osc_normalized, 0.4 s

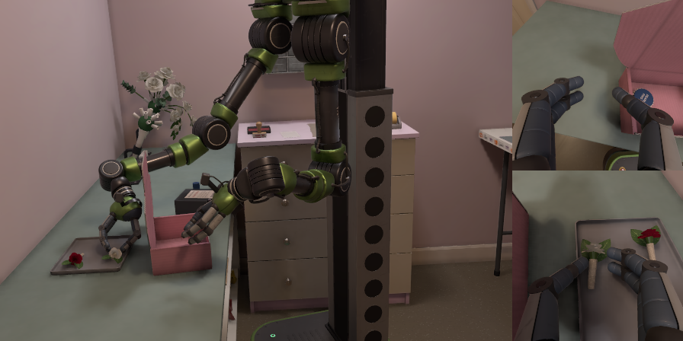R 648 94 32, 33 70 -64, 94 -31 15, 26, tips 0 -22 145, 12 21 146, -12 21 146. L 466 335 141, 78 -8 -62, -10 -100 0, 40, tips 0 29 145, 12 -27 147, -12 -27 147. Base. Camera 591 1505 614, -23 -93 -27, -97 26 -5

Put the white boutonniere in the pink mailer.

[-0.002, 0.003, -0.007, -0.005, 0.009, -0.009, 0.66, 0.000, 0.025, 0.004, 0.000, -0.026, 0.001, 0.000, -0.026, 0.000, 0.000, 0.000, 0.000, 0.000, 0.000, 0.000, 0.37, 0.000, 0.000, 0.000, 0.000, 0.000, 0.000, 0.000, 0.000, 0.000, 0.000, 0.000, 0.000]
